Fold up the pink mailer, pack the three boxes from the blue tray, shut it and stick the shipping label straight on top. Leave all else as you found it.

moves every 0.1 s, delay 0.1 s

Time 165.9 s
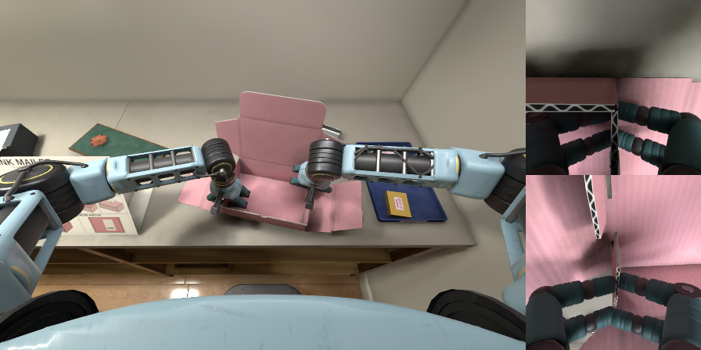C558 R539637333509594533404500527000t519497605i519509612m481504602r481495606e605569292 L478650322500600498402500522000t519507604i519494602m481494608r481507609e410580293 E500558

L499513501507500499500t500503500i500497501m500497500r500503500
L499508500506500499500t500504500i500496501m500495500r500505500
R501508497500499499500 L499505500505500499500r500504500
R500508495503498499500 L500506500504500499500t500501499
R499508493506496498500 L500506500t500501501i500498503m500496500r500504500
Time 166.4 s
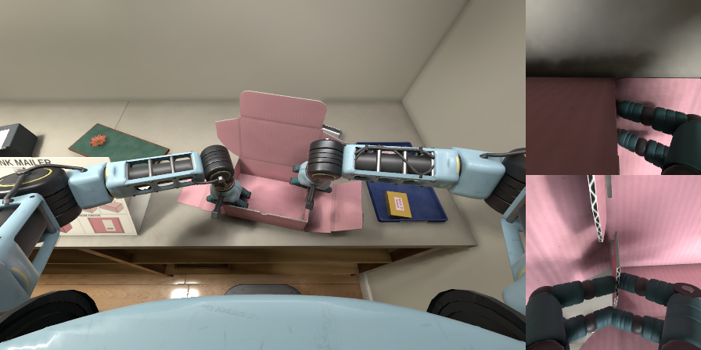C558 R539637332509594534403500526000t519497605i519509612m481504602r481495606e605569291 L478653323501600505402500522006t519512606i519490603m481489609r481512609e409581291 E500558

R499507492508496497500 Lt500502502i500497504m500496500r500503500
R499508491508496497500 Lt500503502i500496505
R500507491507498498500 Lt500503502
R500507493504499498500 L499503502505500500500
L499500506508500499500
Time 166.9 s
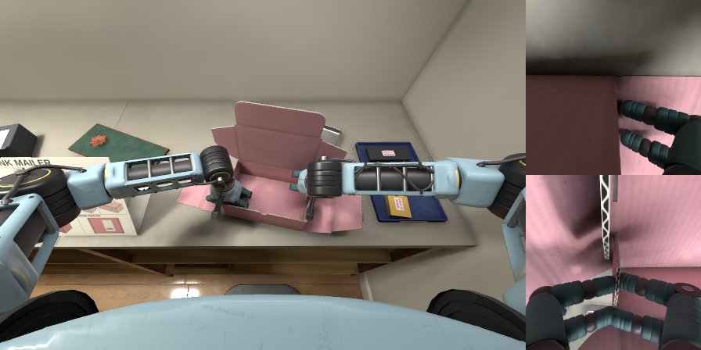C558 R538638329510587547402500522000t519497606i519509612m481504603r481495606e605571289 L478653323502600506402500522013t519515608i519486608m481485609r481515609e409581290 E500558

L500499509510500498500t500501502i500499501
R500505497 L501498510511500498500
L502499511511500498500
L502500511510500498500t500501501
R500505497499500500500 L502503507507500498500
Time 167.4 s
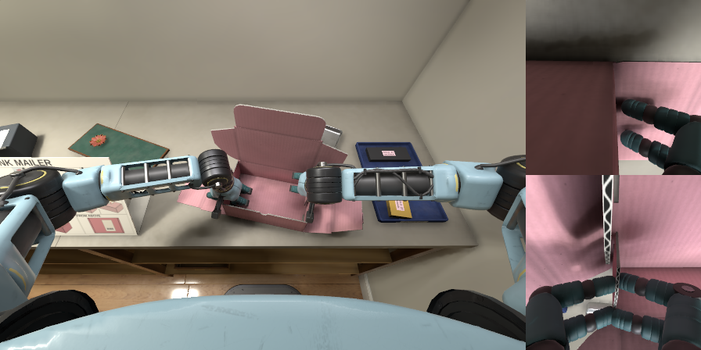C558 R538638329511587548402500522000t519497606i519509612m481504603r481495606e605571289 L479651328504598519402500522014t519515609i519485609m481484609r481515609e407581289 E500558

L501505503
L500506501
hold
hold
L500504501t500496501i500504500m500505500r500495500
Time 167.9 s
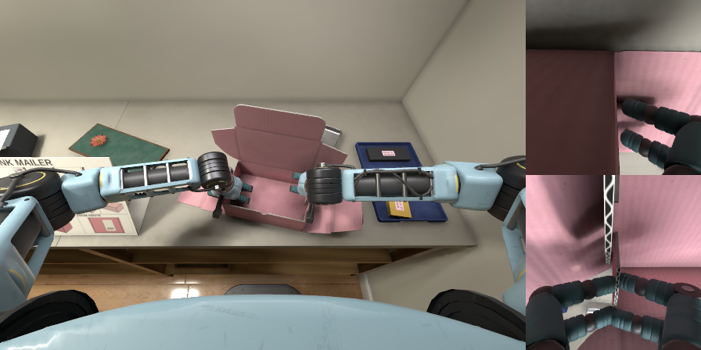C558 R538638329511587548402500522000t519497606i519509612m481504603r481495606e605571290 L479651329505597523402500522014t519515608i519485608m481484609r481515609e407581289 E500558

L500503501
Lt500496500i500504500r500495500
L500503501t500495500i500504500m500505500r500495500
Li500504501r500501500
Lt500500501i500504501m500505501
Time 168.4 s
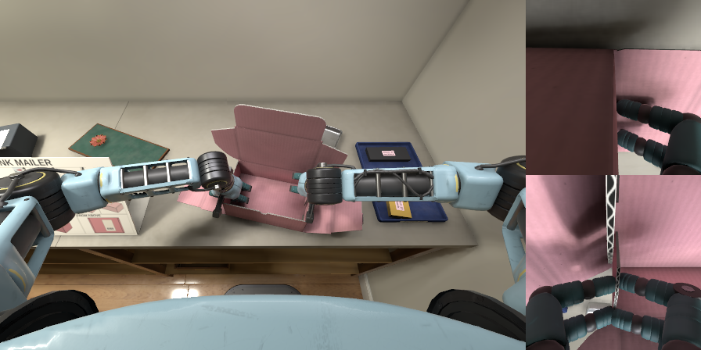C558 R538638329511587548402500522000t519497606i519509612m481504603r481495606e605571290 L479651329505597523402500522002t519509608i519491609m481491609r481510609e407581289 E500558

Li500505500m500505500r500502500
Lt500498499i500503498m500503498r500495498
Lt500493495i500509492m500508492r500488492
Lt500489492i500514486m500513487r500483486
Lt500489491i500515485m500514485r500483485
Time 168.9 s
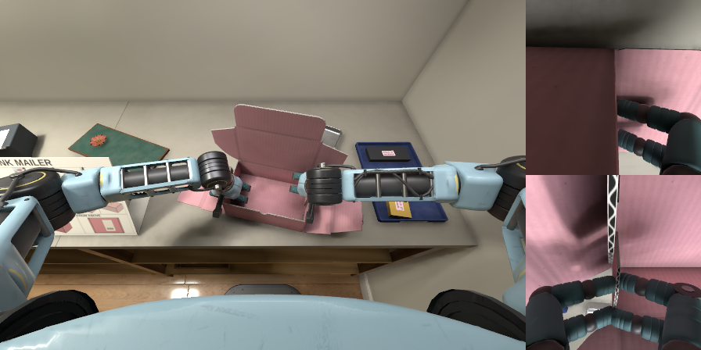C558 R538638329511587548402500522000t519497605i519509612m481504603r481495606e605571289 L479651329505597523402500522000t519507608i519494608m481495608r481508608e407581289 E500558

Lm500514486r500485486
Lr500485487
Rt500506496i500485486m500492496r500511492 Lm500514487
Rt500502499i500494496m500497499r500504498 L500504500
R500504499497500500500t500499500i500501500m500501500r500499500 L500505500
R502497499493500501500t500497500i500503499m500503500r500497500 L500507500
R503488499489501503500t500495500i500505499m500505501r500496499 L500508500
R501481495485500506500t500485502i500511497m500513504r500490501 L500509499
R500481489482499509500i500509497m500511505r500490502
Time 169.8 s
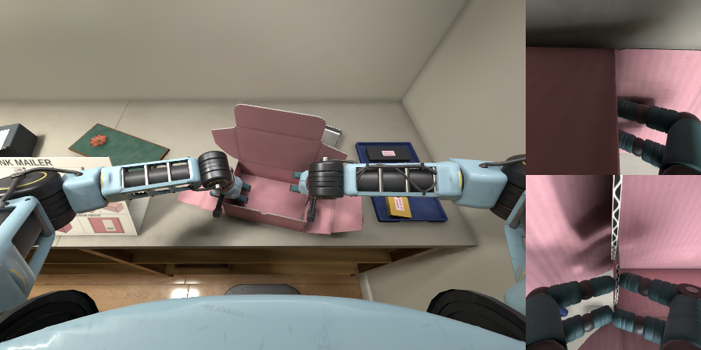C558 R539635329509591540403499523006t519492606i519514612m481508603r481491607e607568289 L479652330505597523403500522000t519507607i519494608m481495607r481508608e407581289 E500558

R499482485481499511500t500491503i500505498m500509505r500492502
R499483484481499512500i500500498r500495501
R499482484480499512500i500499499m500503502
R502483484481498511500
R519486482487498510500
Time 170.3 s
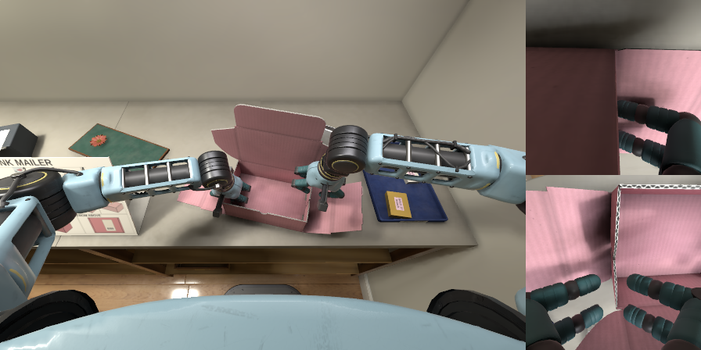C558 R538627321492599512403489523024t519481609i519520609m481519609r481481609e613564285 L479652330505597522403500522000t519507607i519494608m481495607r481508608e407581290 E500558

R540489480494499508500
R555491478498500507500
R560492477500500506500
R561494478500500505500
R561497479501500504500
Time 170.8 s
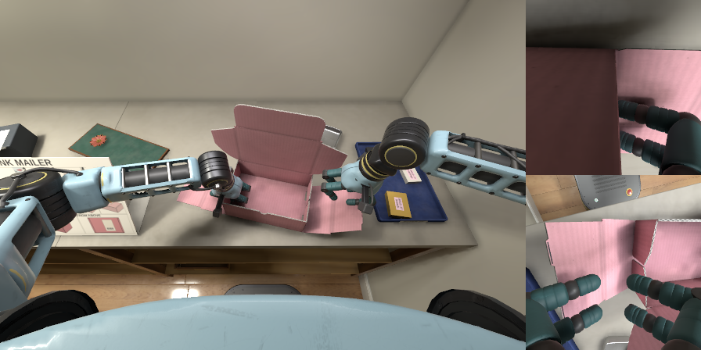C558 R560622311479598505405478522024t519481609i519520609m481519609r481481609e628556258 L479652330505597522403500522000t519507607i519494608m481495607r481508608e407581290 E500558

R562503481
R558509484
R540508490
R519504496
hold
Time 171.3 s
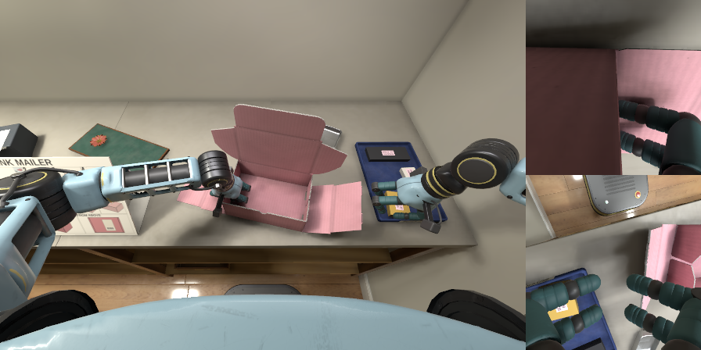C558 R582624305476597505406476522023t519481609i519520609m481519609r481480609e630548239 L479652330505597522403500522000t519507607i519494608m481495607r481508608e407581290 E500558

hold
hold
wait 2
R498500500
hold
hold
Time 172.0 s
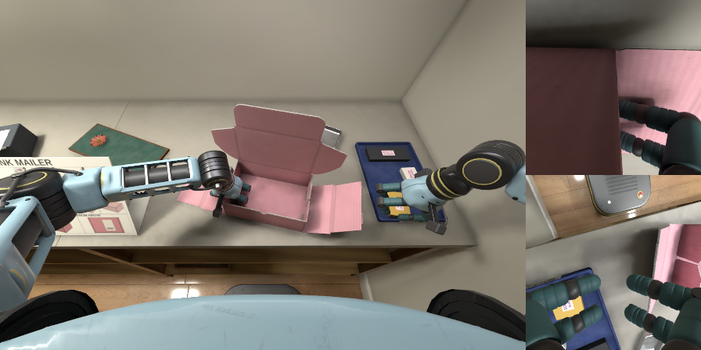C558 R582624305477597505405476522023t519481609i519520609m481519609r481480609e631548239 L479652330505597522403500522000t519507607i519494608m481495607r481508608e407581290 E500558

hold
R502506500t500494501i500505501m500506501r500494501
R504514500t500483509i500517510m500518510r500482510
R503523500500501501500t500482513i500516513m500517513r500483513
R500528501501501502500t500487511i500512511
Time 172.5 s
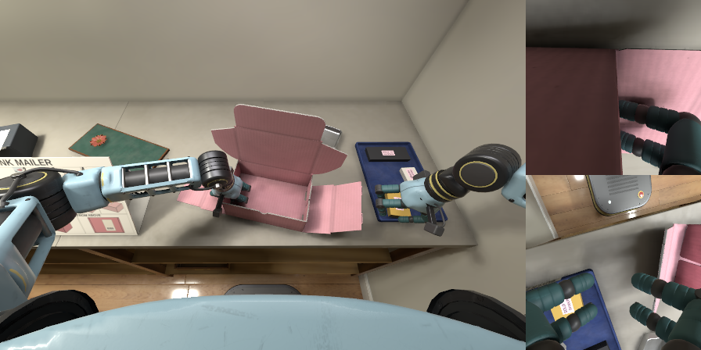C558 R583628305476597505406476523050t519466618i519532617m481532617r481468617e631548240 L479652330505597522403500522000t519507607i519494608m481495607r481508608e407581290 E500558

R490526503501500503500t500494506i500508507m500508507r500492507
R480518505502500505500m500504503
R472501507502500508500
R468486507503500512500i500501500
R464479508504500513500
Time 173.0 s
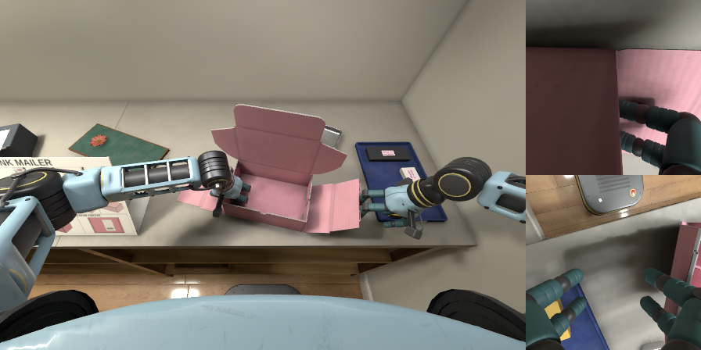C558 R574633307467594508409466522063t519460624i519540624m481540623r481460624e630551244 L479652330505597522403500522000t519507607i519494608m481495607r481508608e407581290 E500558

R462479509504500514500
R460484510503500514500
R459487510503500513500
R458490510503500511500
R457492510502500508500
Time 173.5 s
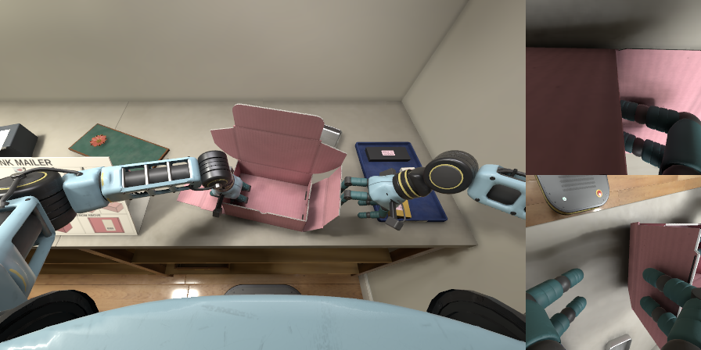C558 R556626312448585512418447520063t519460624i519539623m481539623r481460624e630554249 L479652330505597522403500522000t519507606i519494607m481495606r481508607e407581289 E500558

R456495510e493512532
R455500511e490513538
R456506511500500498500i500502501m500502501 Li500514489r500484486
R459512510499500496500
R466520508498500491500 L500508499
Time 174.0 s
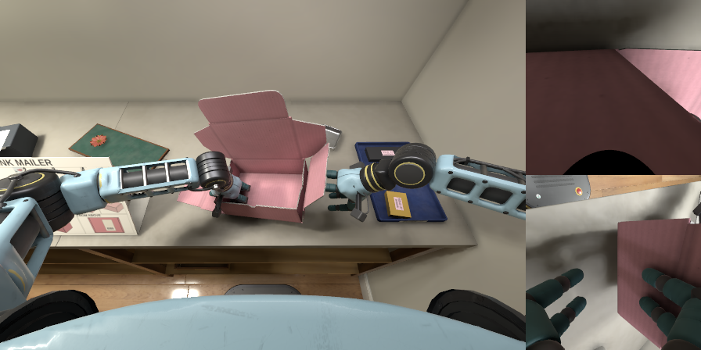C558 R538626316445582513420443520058t519460624i519534622m481535622r481460624e626559264 L478652330507597523402502522000t519508607i519494605m481495606r481509609e406581289 E500558

R470527506497500487500i500507502m500507502
R475524505497500487500i500513503m500512503
R497499502500500500500t500500499i500518503m500516503r500501499 L496502502500500500500
Ri500524503m500522504
Ri500526502m500524503
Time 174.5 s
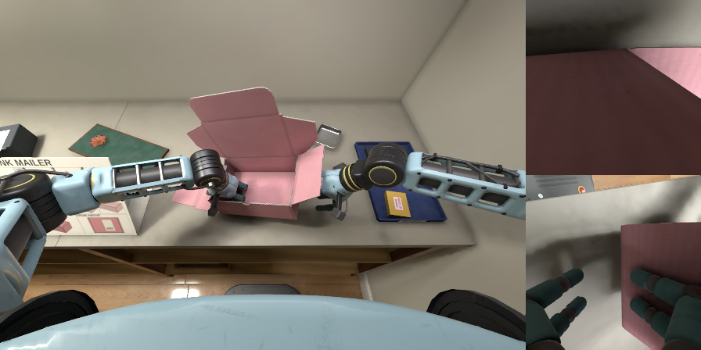C558 R536629317447584513419446521057t519460623i519533622m481534623r481461623e624562267 L477651330510597522403505523000t519509608i519494605m481495606r481510608e404580287 E500558

Ri500522501m500519501
Ri500521500m500518500 L503503498501499503500
Ri500520500m500517500
hold
R502504498
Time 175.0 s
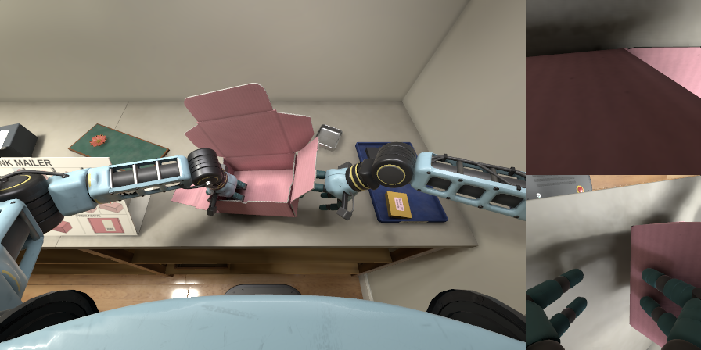C558 R536629317448584513418446521062t519460623i519539623m481540623r481461623e624561267 L477651330511597522403506523000t519509608i519494605m481495606r481510608e403580287 E500558

R511510495i500518500
R518515493i500517500 L503504498501499505500
R523516492500499498500 L503505498501499506500
R526517492i500509499m500505499 L502505498502499506500
R529517492500500497500i500505499m500501499 L501506498502500506500
